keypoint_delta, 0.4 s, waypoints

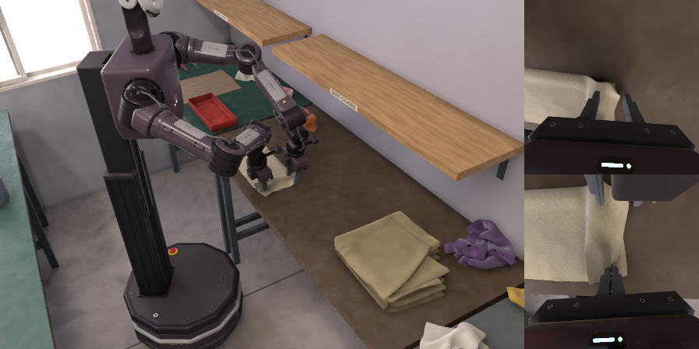R -71 1154 1480, 10 99 14, 51 6 -86, 2. L 39 1143 1520, -10 99 10, 44 13 -89, 42. Base. Camera 1176, -4 59 80, 100 7 0

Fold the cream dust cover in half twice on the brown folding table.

R502506499497499504502500496 L502516499500500504500498504
